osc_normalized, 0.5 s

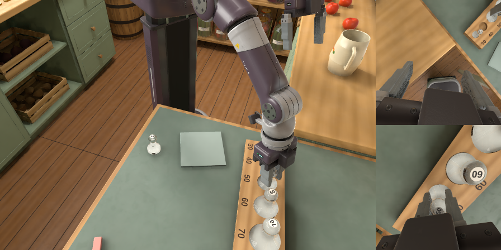R 644 -192 55, 17 1 -98, 0 -100 -1, 27. L 439 88 247, 41 -11 -91, -26 -97 0, 94. Camera 844 -586 657, -57 39 -73, 56 83 0

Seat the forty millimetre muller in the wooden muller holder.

[0.002, 0.001, 0.000, 0.000, 0.000, 0.000, 0.15, 0.000, 0.000, 0.000, 0.000, 0.000, 0.000, -1.00]
